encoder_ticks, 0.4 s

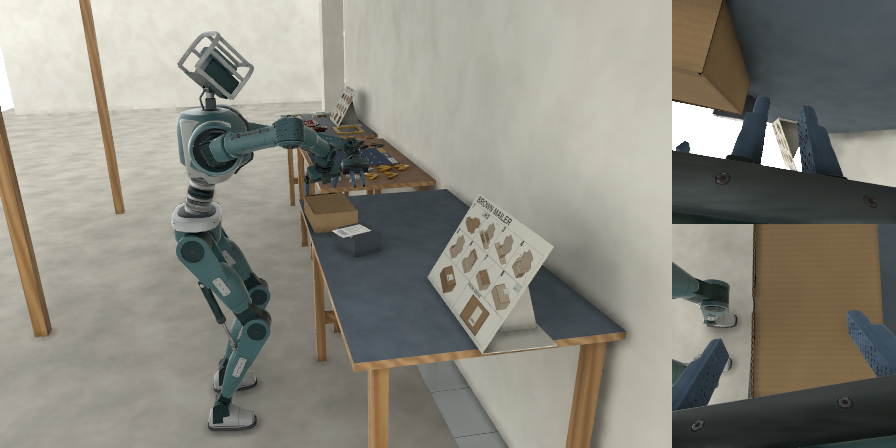R joints 111 40 -123 111 -54 38 121, 412 -52 976, -4 58 -81, 96 26 13, 105. L joints 73 34 -82 52 -48 69 95, 597 150 923, 1 -78 -62, 100 2 -1, 26. Torso joints 408. Base. Camera 196 -2062 1567, 13 93 -34, 99 -14 -2
3309,2502,650,3315,1432,2482,3419,105,2879,2434,1114,2641,1504,2832,3124,26,408,0,0,2048

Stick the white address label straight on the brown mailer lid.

3213,2786,721,3345,1459,2521,3021,105,2879,2435,1115,2641,1504,2831,3124,26,408,0,0,2048
